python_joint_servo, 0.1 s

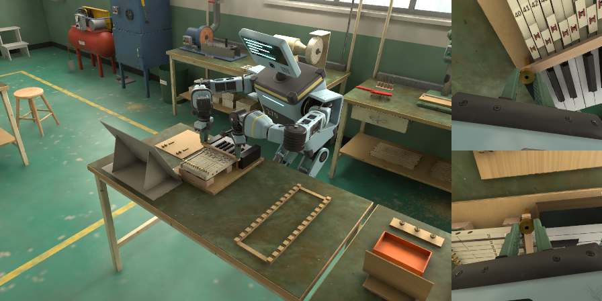R joints 111 33 -83 99 -94 95 132, 510 -141 117, 0 0 -100, -92 -40 0, 25. L joints 116 27 -90 109 90 -90 -121, 447 79 115, 0 0 -100, -39 -92 0, 26. Torso joints 411. Base. Camera 1375 1307 1032, -49 -71 -50, -83 56 1
right.servo_j([1.937, 0.570, -1.442, 1.726, -1.637, 1.664, 2.306])
right.gripper.move(0.025)
left.servo_j([2.029, 0.479, -1.568, 1.900, 1.570, -1.571, -2.120])
left.gripper.move(0.026)
torso.move(0.411)
base.move(0.000, 0.000, 0.000)

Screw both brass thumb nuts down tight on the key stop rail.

right.servo_j([1.936, 0.569, -1.442, 1.722, -1.637, 1.664, 2.302])
right.gripper.move(0.000)
left.servo_j([2.029, 0.479, -1.568, 1.897, 1.570, -1.573, -2.130])
left.gripper.move(0.000)
